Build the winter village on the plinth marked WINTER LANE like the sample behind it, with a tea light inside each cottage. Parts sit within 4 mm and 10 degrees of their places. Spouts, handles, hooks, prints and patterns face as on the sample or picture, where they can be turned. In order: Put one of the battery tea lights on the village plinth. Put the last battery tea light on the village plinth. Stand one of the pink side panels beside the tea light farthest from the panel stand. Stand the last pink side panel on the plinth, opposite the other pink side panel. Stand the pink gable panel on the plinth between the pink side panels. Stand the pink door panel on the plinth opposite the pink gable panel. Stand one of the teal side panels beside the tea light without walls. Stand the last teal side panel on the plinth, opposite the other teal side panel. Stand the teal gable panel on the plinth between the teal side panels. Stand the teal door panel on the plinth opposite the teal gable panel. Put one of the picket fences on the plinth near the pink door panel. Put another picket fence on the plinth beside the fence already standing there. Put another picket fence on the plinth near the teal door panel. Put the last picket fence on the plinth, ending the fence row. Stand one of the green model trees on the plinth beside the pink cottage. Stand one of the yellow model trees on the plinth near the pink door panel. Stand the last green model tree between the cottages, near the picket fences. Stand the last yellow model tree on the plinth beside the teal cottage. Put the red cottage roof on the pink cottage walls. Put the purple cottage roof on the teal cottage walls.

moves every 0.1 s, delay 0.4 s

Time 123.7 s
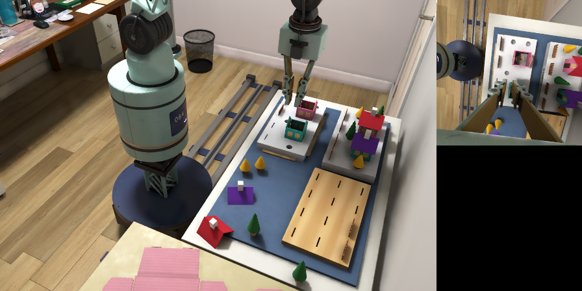C541 R560669505500600501590500457016e497490539

R516503427497501500500
R516504426
R517506427
R517511427
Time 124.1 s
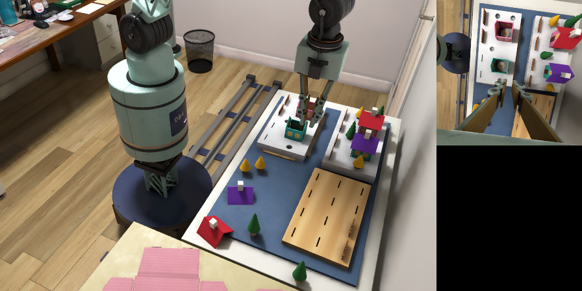C541 R567668476500600502590501456016e502496523

R516516428497501499500
R515521428
R515523431
R514525438
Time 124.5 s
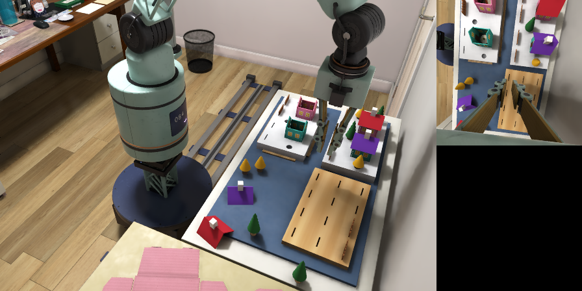C541 R574669447499600502589502455016e508505506

R512525447
R509523461497501499500
R507520472
R503516484
